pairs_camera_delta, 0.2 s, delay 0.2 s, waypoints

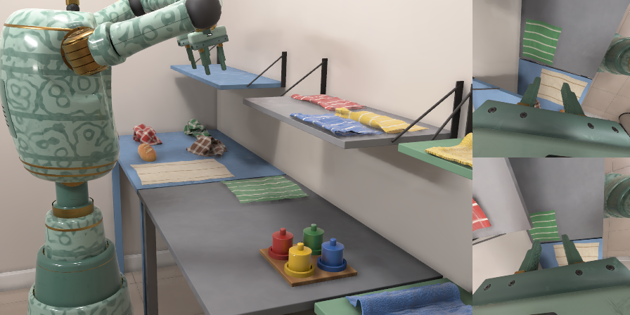R -64 -275 1671, 22 91 34, -92 31 -24, 42. L -118 -319 1828, 24 91 33, -91 32 -24, 42. Base. Camera 1408, 1 -97 -26

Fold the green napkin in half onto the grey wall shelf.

R: position x=+0 y=+23 z=+7 | L: position x=+0 y=+23 z=+7 | base forward=+0 left=+0 turn_left=+0.0
